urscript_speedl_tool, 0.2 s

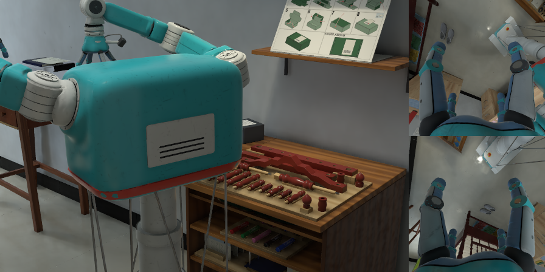R -341 331 1715, 0 100 0, -82 0 -57, 126, tips 0 -73 123, 72 0 123, 0 72 123, -72 0 123. L -635 241 1539, 0 100 0, 82 0 57, 126, tips 0 73 123, 73 0 123, 0 -73 123, -73 0 123. Base. Camera 746, 0 30 95, 100 1 0

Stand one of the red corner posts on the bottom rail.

speedl(in_tool([0.000, 0.000, 0.000, 0.00, 0.00, 0.00]), a=5) # right
rq_move(0) # right
set_thumb([0.000, 0.000, 0.000]) # right
set_index([0.000, 0.000, 0.000]) # right
set_middle([0.000, 0.000, 0.000]) # right
set_ring([0.000, 0.000, 0.000]) # right
speedl(in_tool([0.000, 0.000, 0.000, 0.00, 0.00, 0.00]), a=5) # left
rq_move(0) # left
set_thumb([0.000, 0.000, 0.000]) # left
set_index([0.000, 0.000, 0.000]) # left
set_middle([0.000, 0.000, 0.000]) # left
set_ring([0.000, 0.000, 0.000]) # left
set_base([0.140, 0.022, -0.63])
